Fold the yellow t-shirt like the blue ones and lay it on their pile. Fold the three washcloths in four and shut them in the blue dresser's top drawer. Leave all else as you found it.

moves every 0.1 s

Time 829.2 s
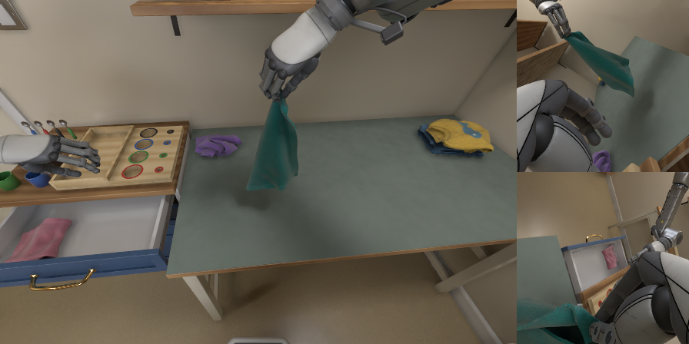C546 R513553357488589544414513450001t518547631i518564635m506564635r489554629e598477292 L390597344532588535408537491045t514479634i525419636m507419635r488418631e349527249 E500546

Rt503528485
Rt503528485
Rt503528485
Rt503528485
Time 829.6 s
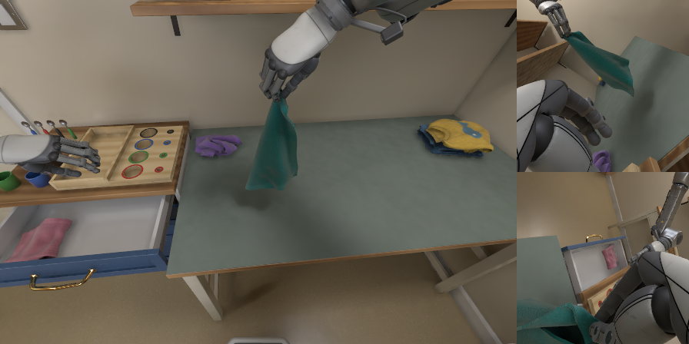C546 R513553357488589544414513450001t518547631i518564635m506564635r489554629e598477292 L390597344532588535408537491045t514479634i525419636m507419635r488418631e349527249 E500546

Rt503528485
Rt503528485
Rt503528485
Rt503528485
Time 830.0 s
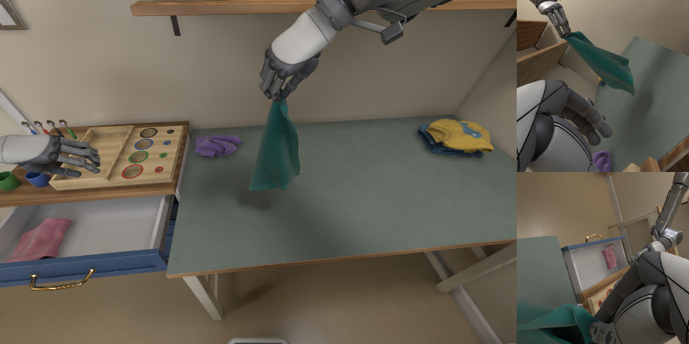C546 R513553357488589544414513450001t518547631i518564635m506564635r489554629e598477292 L390597344532588535408537491045t514479634i525419636m507419635r488418631e349527249 E500546

Rt503528485
Rt503528485
Rt503528485
Rt503528485
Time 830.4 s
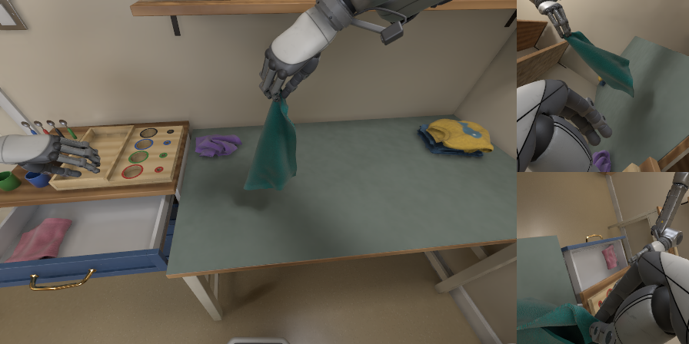C546 R513553357488589544414513450001t518547631i518564635m506564635r489554629e598477292 L390597344532588535408537491045t514479634i525419636m507419635r488418631e349527249 E500546

Rt503528485
Rt503528485
Rt503528485
Rt503528485
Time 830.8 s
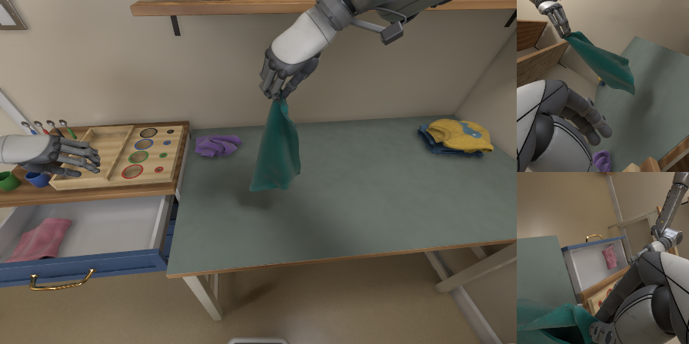C546 R513553357488589544414513450001t518547631i518564635m506564635r489554629e598477292 L390597344532588535408537491045t514479634i525419636m507419635r488418631e349527249 E500546

Rt503528485
Rt503528485
Rt503528485
Rt503528485
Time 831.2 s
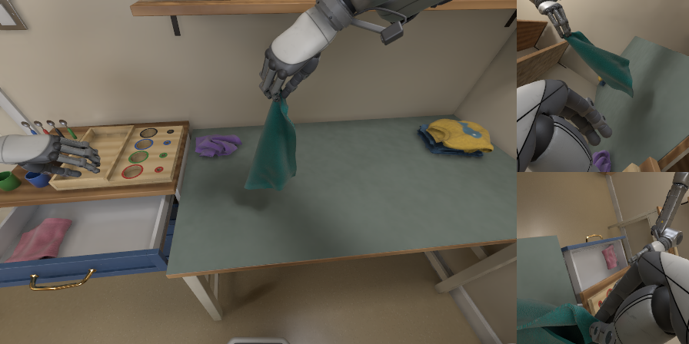C546 R513553357488589544414513450001t518547631i518564635m506564635r489554629e598477292 L390597344532588535408537491045t514479634i525419636m507419635r488418631e349527249 E500546

Rt503528485
Rt503528485
Rt503528485
Rt503528485
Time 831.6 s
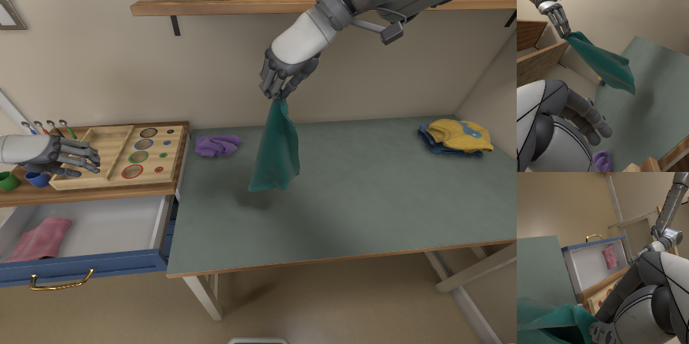C546 R513553357488589544414513450001t518547631i518564635m506564635r489554629e598477292 L390597344532588535408537491045t514479634i525419636m507419635r488418631e349527249 E500546

Rt503528485
Rt503528485
Rt503528485
Rt503528485
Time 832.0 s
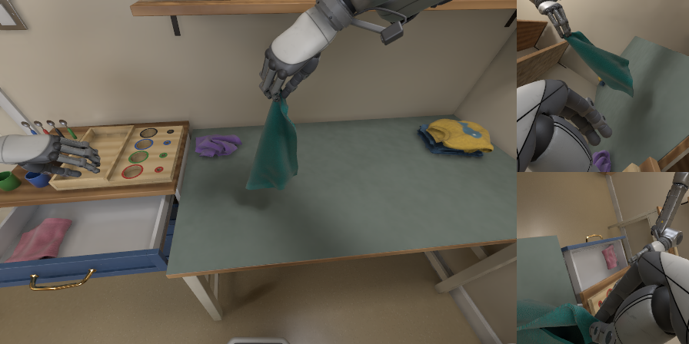C546 R513553357488589544414513450001t518547631i518564635m506564635r489554629e598477292 L390597344532588535408537491045t514479634i525419636m507419635r488418631e349527249 E500546

Rt503528485
Rt503528485
Rt503528485
Rt503528485
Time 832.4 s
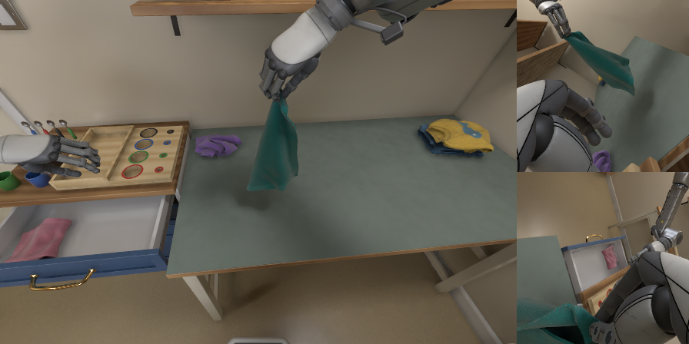C546 R513553357487589544414513450001t518547631i518564635m506564635r489554629e598477292 L390597344532588535408537491045t514479634i525419636m507419635r488418631e349527249 E500546

Rt503528485
Rt503528485
R499499499498503501500t503528485
R496498499495509502500t503528485e499504506
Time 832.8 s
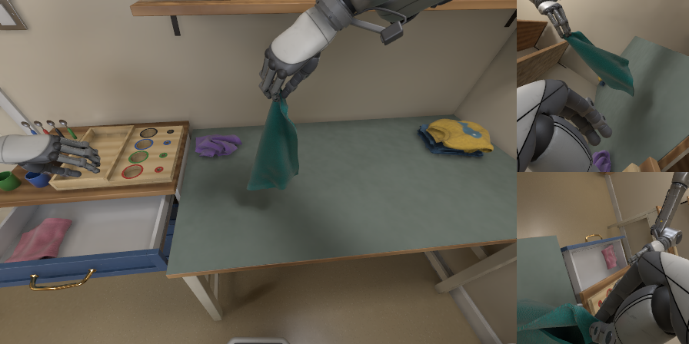C546 R513553357488589543413512451001t518547631i518564635m506564635r489554629e598477292 L390597344532588535408537491045t514479634i525419636m507419635r488418631e349527249 E500546

R493497499493513503500t503528485e500507508
R492497500492514504500t503528485e500507508
R492497500492514504500t503528485e499506507
R492497500492514504500t503528485e499506507
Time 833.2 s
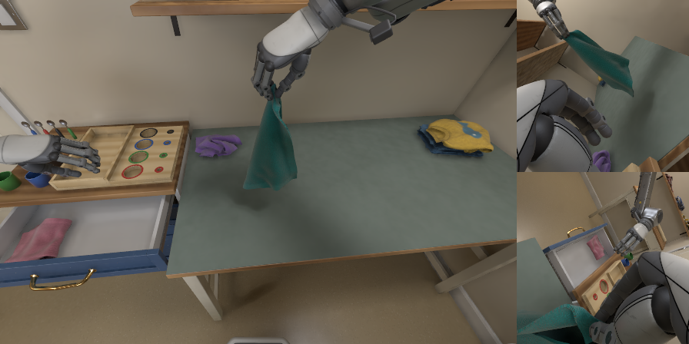C546 R509552357492593535405503469001t518547631i518564635m506564635r489554629e598479294 L390597344532588535408537491045t514479634i525419636m507419635r488418631e349527249 E500546

R492497499492514504500t503528485e498504506
R492497499492514505500t503528485e495501504
R492498500492514505500t503528485e493498502
R492498500492514504500t503528485e492497502
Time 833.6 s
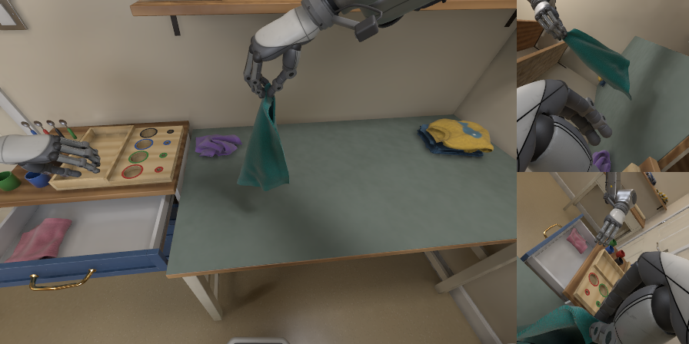C546 R505551357492597525401494489001t518547631i518564635m506564635r489554629e596479295 L390597344532588535408537491045t514479634i525419636m507419635r488418631e349527249 E500546

R492498500492514504500t503528485
R492498500492514504500t503528485
R492498499492514504500t503528485
R492498499493514504500t503528485
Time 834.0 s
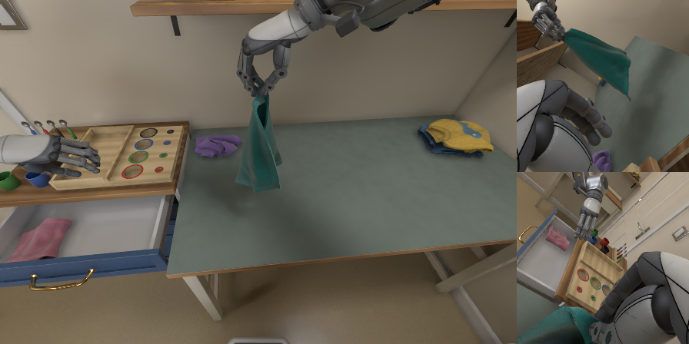C546 R501551357491599514401489511001t518547631i518564635m506564635r489554629e593477295 L390597344532588535408537491045t514479634i525419636m507419635r488418631e349527249 E500546

R492498500493515504500t503528485
R493499500492515504500t503528485
R493499499492514504500t503528485
R493499499493514504500t503528485
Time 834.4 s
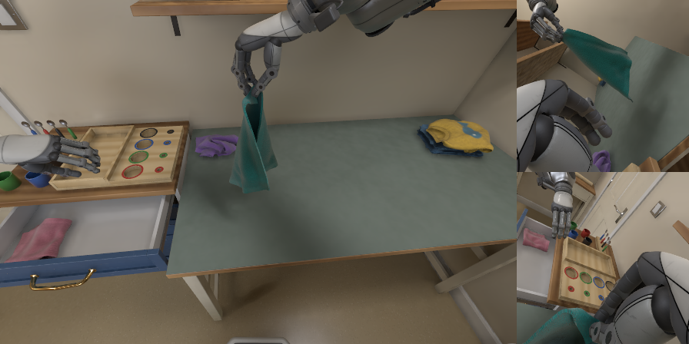C546 R497551357487599504407486533001t518547631i518564635m507564635r489554629e590475294 L390597344532588535408537491045t514479634i525419636m507419635r488418631e349527249 E500546

R492499500494515504500t503528485
R492499499495516504500t503528485
R492500499495516504500t503528485
R493499499496516504500t503528485
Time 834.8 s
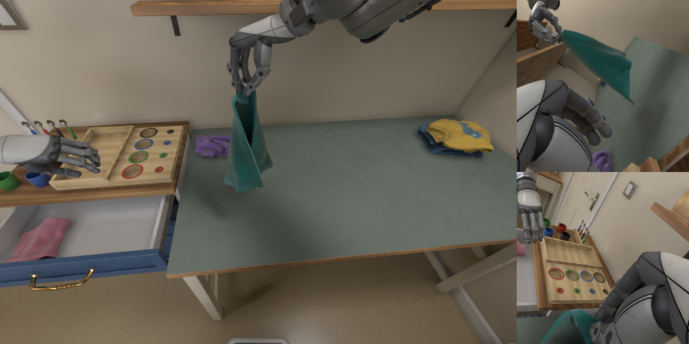C546 R493551357482598499418485555001t518547631i518564635m507564635r489554629e586472293 L390597344532588535408537491045t514479634i525419636m507419635r488418631e349527249 E500546

R493500499496515504500t503528485
R492500499496515504500t503528485
R492499499495516504500t503528485
R492499498495516504500t503528485
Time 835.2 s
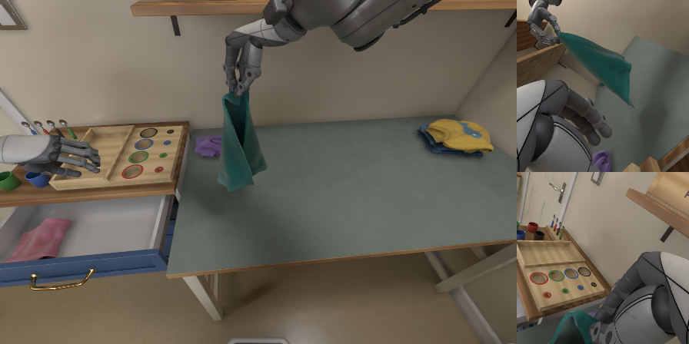C546 R489551357476597497434486573001t518547631i518564635m507564635r489554629e581469291 L390597344532588535408537491045t514479634i525419636m507419635r488418631e349527249 E500546

R492500498496516503500t503528485
R492500499496516503500t503528485
R492500498496516504500t503528485
R492501498496516504500t503528485
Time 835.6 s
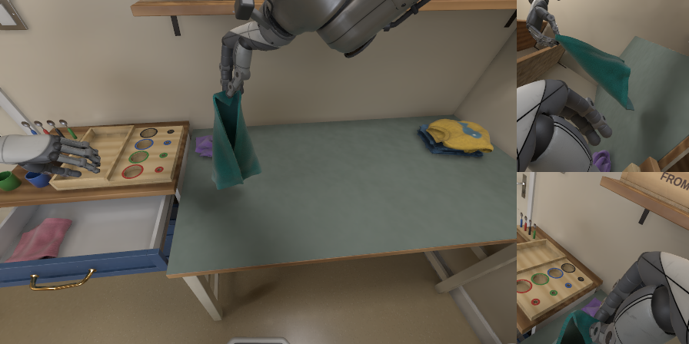C546 R485552357470595497454488588001t518547631i518564635m507564635r489554629e574465288 L390597344532588535408537491045t514479634i525419636m507419635r488418631e349527249 E500546

R492500499496516504500t503528485
R492500499496516503500t503528485e477494495
R492501498495516503500t503528485e478495496
R491501498495516503500t503528485e478496497
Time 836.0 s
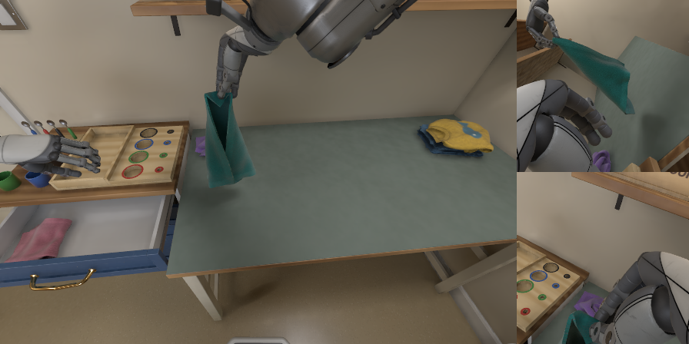C546 R481552357464593498476493597001t518547631i518564635m507564635r489554629e566462285 L391597344532588535408537491045t514479634i525419636m507419635r488418631e349527249 E500546

R494501498497512503500t503528485r500499500e483497498
R498500498499506501500t503528485e490499499
Rt503528485
Rt503528485r500502501
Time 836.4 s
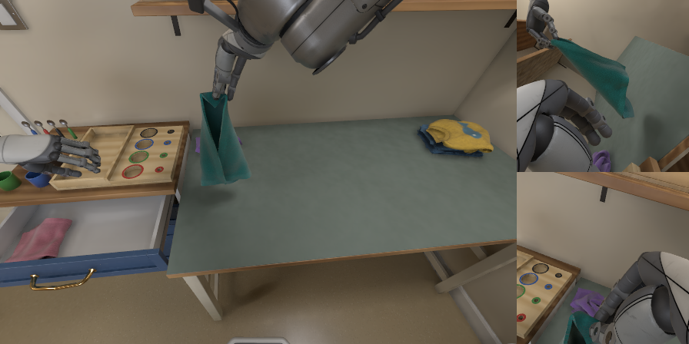C546 R479553357462592499487496599001t518547631i518564635m507564635r489553629e562461285 L391597344532588535408537491045t514479634i525419636m507419635r488418631e349527249 E500546

Rt503528485
Rt503528485
Rt503528485
R501498499t503528485
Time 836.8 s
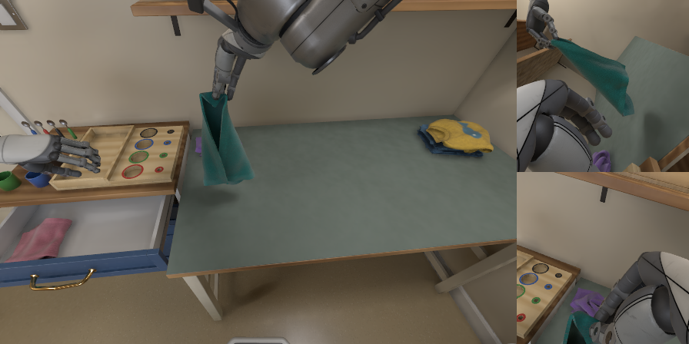C546 R479552357462592499487496599001t518547631i518564635m507564635r489555630e562461285 L391597344532588535408537491045t514479634i525419636m507419635r488418631e349527249 E500546

Rt503528485
Rt503528485
R501499498t503528485
Rt503528485
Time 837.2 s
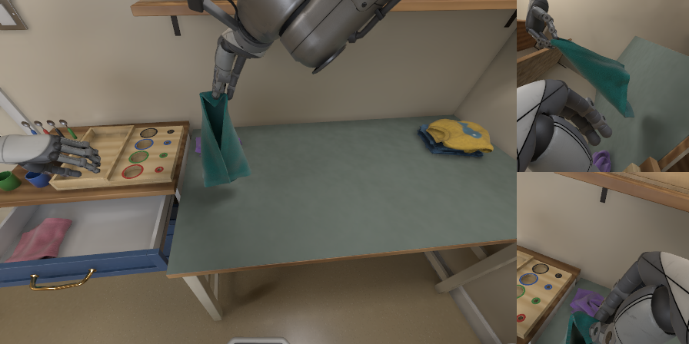C546 R479552357462592499487496599001t518547631i518564635m507564635r489555630e562461284 L391597344532588535408537491045t514479634i525419636m507419635r488418631e349527249 E500546

Rt503528485
Rt503528485
Rt503528485
Rt503528485
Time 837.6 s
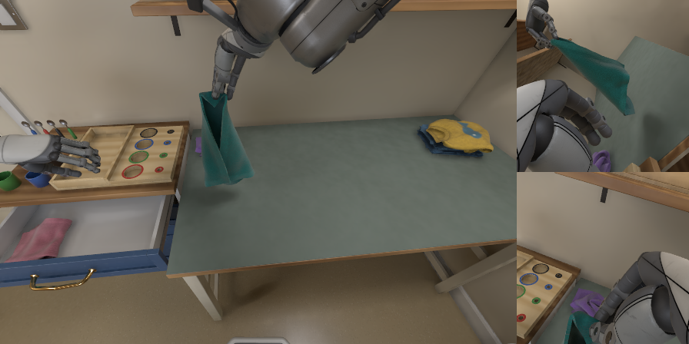C546 R479552357462592499487496599001t518547631i518564635m507564635r489555630e562461284 L391597344532588535408537491045t514479634i525419636m507419635r488418631e349527249 E500546

Rt503528485
Rt503528485
Rt503528485
Rt503528485
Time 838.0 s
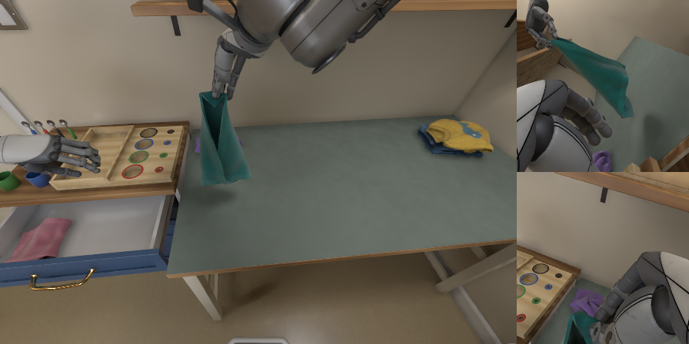C546 R479552357462592499487496599001t518547631i518564635m507564635r489555630e562461284 L391597344532588535408537491045t514479634i525419636m507419635r488418631e349527249 E500546

Rt503528485
Rt503528485
Rt503528485
Rt503528485
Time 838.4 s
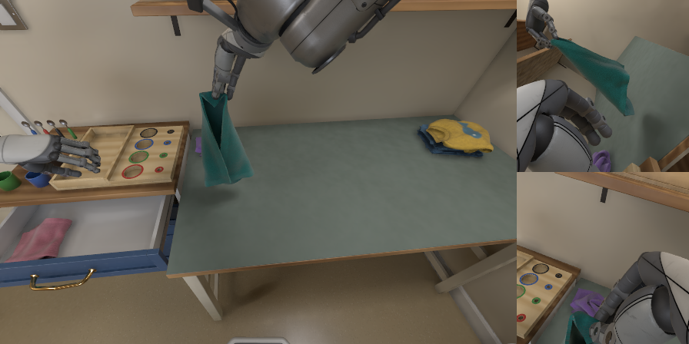C546 R479552357462592499487496599001t518547631i518564635m507564635r489555630e562461284 L391597344532588535408537491045t514479634i525419636m507419635r488418631e349527249 E500546

Rt503528485
Rt503528485
Rt503528485
Rt503528485
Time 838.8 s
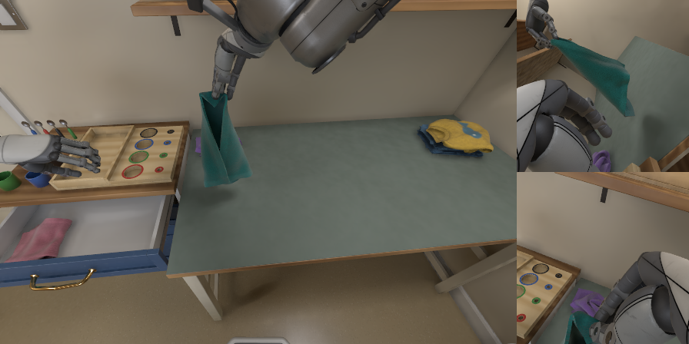C546 R479552357462592499487496599001t518547631i518564635m507564635r489555630e562461284 L391597344532588535408537491045t514479634i525419636m507419635r488418631e349527249 E500546

Rt503528485
Rt503528485
Rt503528485
Rt503528485
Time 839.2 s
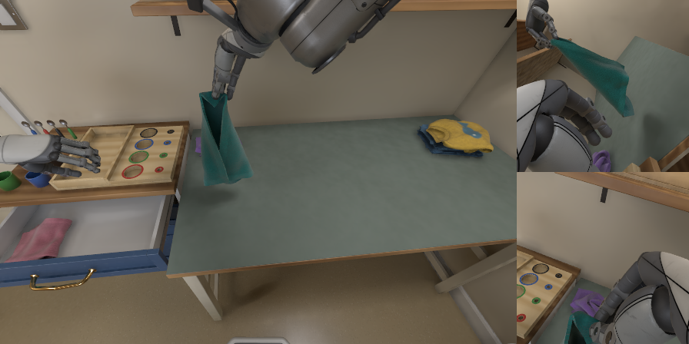C546 R479552357462592499487496599001t518547631i518564635m507564635r489555630e562461284 L391597344532588535408537491045t514479634i525419636m507419635r488418631e349527249 E500546

Rt503528485
Rt503528485
Rt503528485
Rt503528485
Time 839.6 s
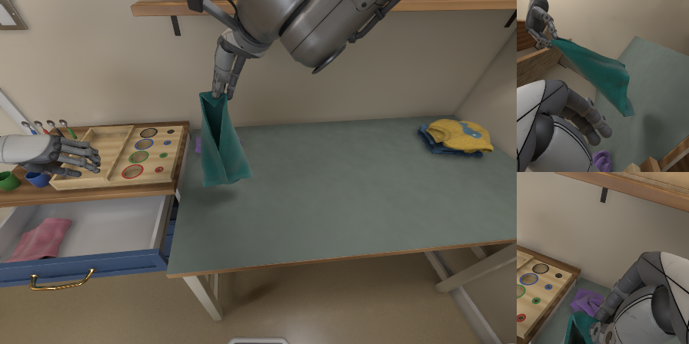C546 R479552357462592499487496599001t518547631i518564635m507564635r489555630e562461284 L391597344532588535408537491045t514479634i525419636m507419635r488418631e349527249 E500546

Rt503528485
Rt503528485
Rt503528485
Rt503528485
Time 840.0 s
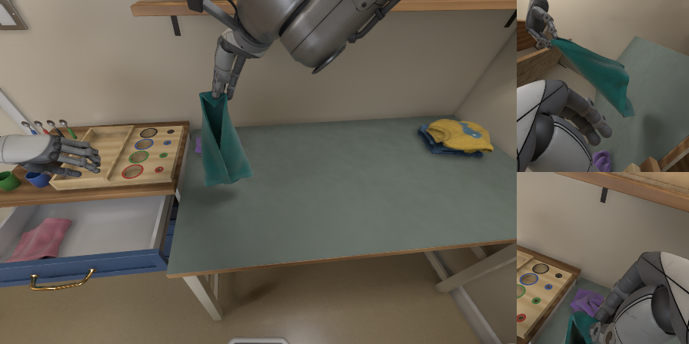C546 R479552357462592499487496599001t518547631i518564635m507564635r489555630e562461284 L391597344532588535408537491045t514479634i525419636m507419635r488418631e349527249 E500546

R502500499t503528485 Lt500498500i500503500m500501500r500501500
R502509500t503528485 L507499498500499500500t500497500r500503500
R502521502500499499500t503528485e515521529 L514500497499497501500t501491499i499506499m500503499
R504527504500498499500t503528485e520528537 L518500497499495501500t500499500i500501500m500502500
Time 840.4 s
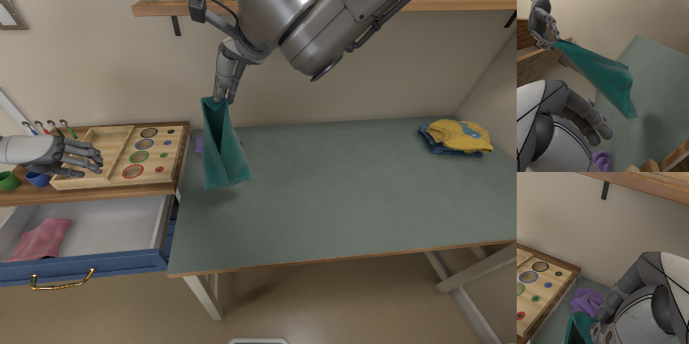C546 R479556358463593499486496599001t518547631i518564635m507564635r489555630e565465290 L393598344531588535408537489038t514476634i525422636m507420635r488421631e349527249 E500546

R506527505501498499500t503528485e519529535 L519500498499495501500i500499500
R507525505501498499500t503528485e516528530 L519500497499495501500
R507523506501497498500t503528485e512526526 L518501496499495501500
R508521507t503528485e509522521 L517501496498494500500
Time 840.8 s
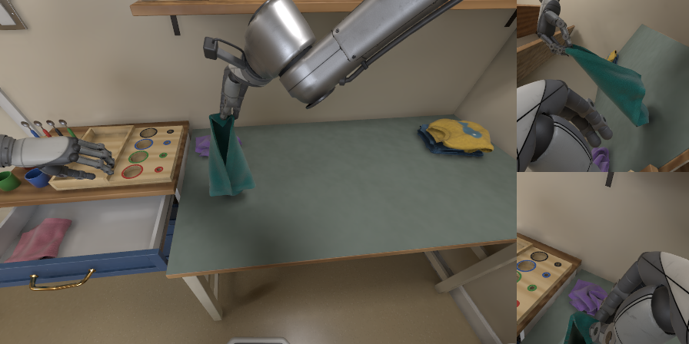C546 R481567360464593498483495598001t518547631i518564635m507564635r489555630e572476302 L400598343527589536408535482039t514476634i525421636m507421635r488421631e349526246 E500546

R510520509501498499500t503528485e510521518 L517502497498494500500
R514518512502498500500t503528485e512521516 L517503497498494501500
R517517514502497500500t503528485e514520514 L518502498498494501500i500501500m500501500
R519517514502497499500t503528485e514520513 L518502498498494501500
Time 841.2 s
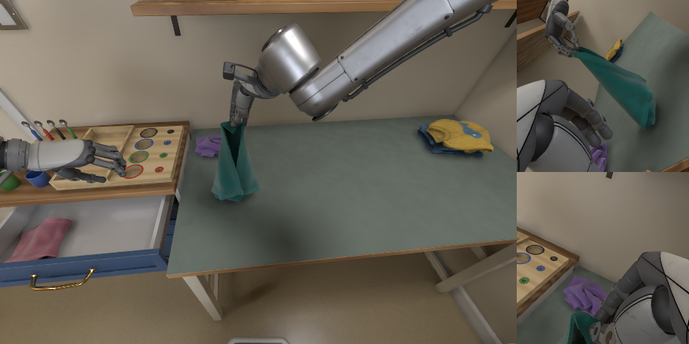C546 R486576366466594499479493597001t518547631i518564635m507564635r489555630e578484308 L407600342523591535410534471039t514477634i525422636m507421635r488421631e349525246 E500546

R519517514502498499500t503528485 L517503497498494501500
R519516515502498499500t503528485 L516503497498493501500
R518516514502498499500t503528485 L516502498498493501500t500499500r500501500
R518517513502497499500t503528485 L517502498498494500500
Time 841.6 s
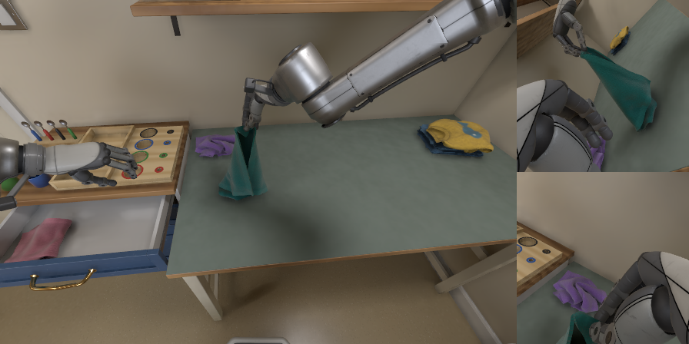C546 R494584372468595500475491596001t518547631i518564635m507564635r489555630e584492313 L414602342518592534413531461038t514477634i525422636m507422635r488421631e349526246 E500546

R518518512503497499500t503528485 L516503498498495500500
R517519511503498499500t503528485 L515503498498495500500
R516519511503498499500t503528485 L515502498499495500500m500501500
R516518510503497499500t503528485 L515502498499496500500
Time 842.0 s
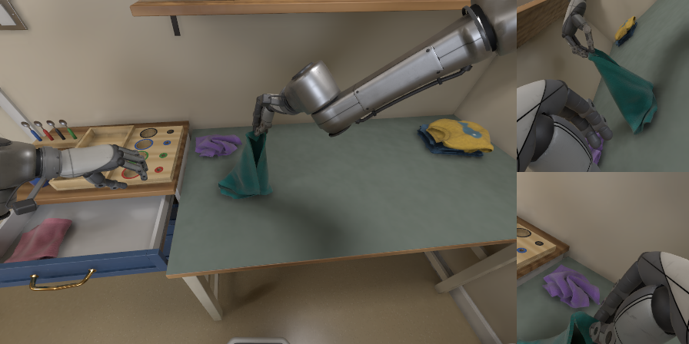C546 R501592378470595503471488595001t518547631i518564635m506564635r489555630e591502316 L420603341515593533416530454037t514476634i525422636m507422635r488422631e349526248 E500546

R516519510503497499500t503528485 L514503498498496500500
R516520510503497499500t503528485 L514502498498496500500
R516520510503498499500t503528485e510524506 L514502498498495500500i500501500
R516519509503498499500t503528485e511522504 L514503498498495500500
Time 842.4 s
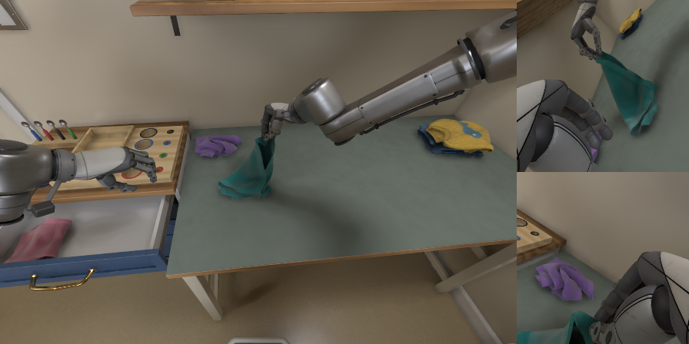C546 R507601383472596506467485593001t518547631i518564635m506564635r489555630e596512318 L425605341513594531420528448037t514476634i525423636m507423635r488422631e349527252 E500546

R516519509503497499500t503528485e511524504 L514502498499496500500
R516520510503497499500t503528485e511526504 L515502498499496500500
R516520510503497499500t503528485e511526503 L515503498498495500500e501506513
R516520510503497499500t503528485e511526502 L516503498498495500500
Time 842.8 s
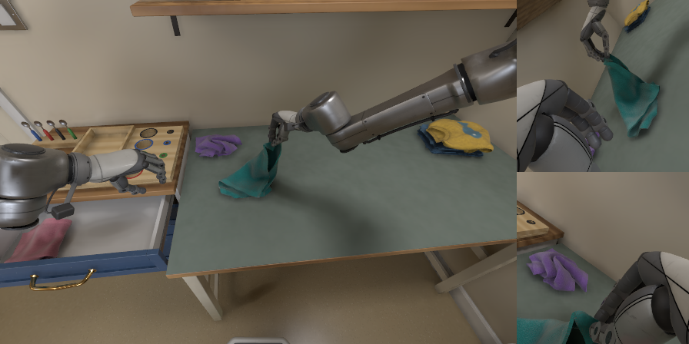C546 R514610387473596508462482591001t518547631i518564635m506564635r489555630e601521319 L431607340512595529424527441037t514476634i525423636m507423635r488422631e350529256 E500546

R516520510502497499500t503528485e509525502 L516503497498496500500
R516520510501496500500t503528485e508526502 L517503498499496500500
R516519510501496500500t503528485e508525501 L517504498499496500500
R516520510501496499500t503528485e508525500 L518504498499496499500
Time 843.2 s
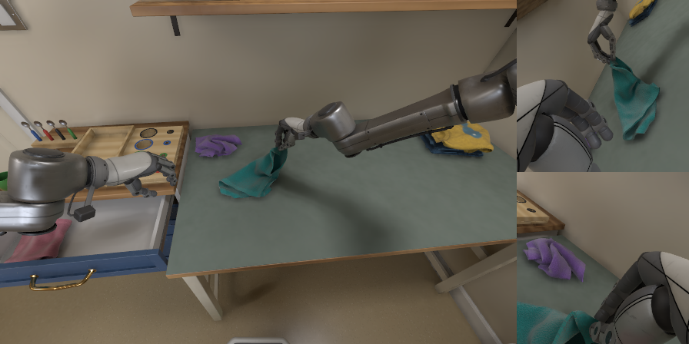C546 R520619392474596509457480588001t518547631i518564635m506564635r489555630e605531320 L438609340510596527428526436036t514476634i525423636m507423635r488422631e350531262 E500546

R515520510501496499500t503528485 L518503498499495499500
R515520510501496499500t503528485 L519504498499495500500
R515520510501495499500t503528485 L519504498499496500500
R515520510501495499500t503528485 L519504497499496499500
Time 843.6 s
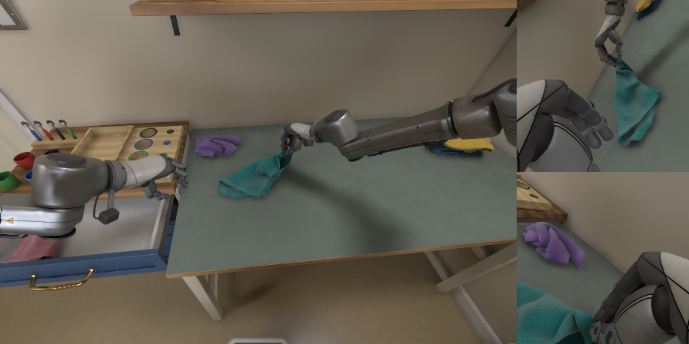C546 R527628397476597508451481585001t518547631i518564635m506564635r489555630e608541319 L445610339509596526432525431036t514476634i525423636m507423635r488422631e352535270 E500546

R514519510502496499500t503528485 L518504497499496499500
R510513506t503528485 L513503498
Rt503528485 L506500499500499500500
R501499499500500500500t503528485
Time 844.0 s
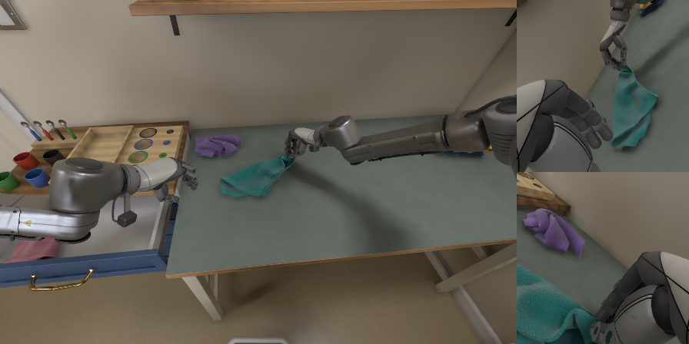C546 R530634400476597508448480583001t518547631i518564635m506564635r489555630e609549319 L450612339509596525435525428036t514476634i525423636m507423635r488422631e353539275 E500546

Rt503528485 L500499498
Rt503528485
Rt503528485
Rt503528485
Rt503528485
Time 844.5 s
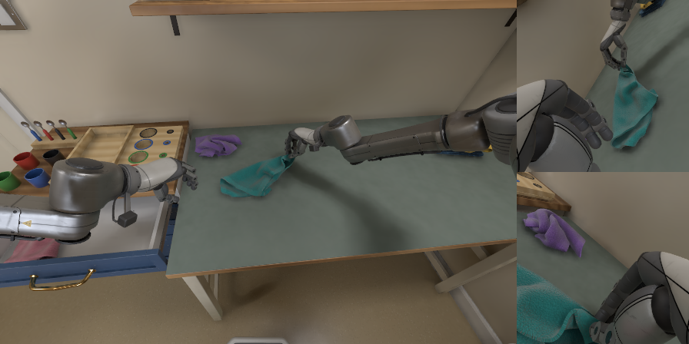C546 R530634400476597508448480583001t518547631i518564635m506564635r489555630e609548319 L450612339509596525436525428036t514476634i525423636m507423635r488422631e354539275 E500546

R500498500t503528485
Rt503528485
Rt503528485
Rt503528485
Rt503528485
Rt503528485 L506500501501498500500
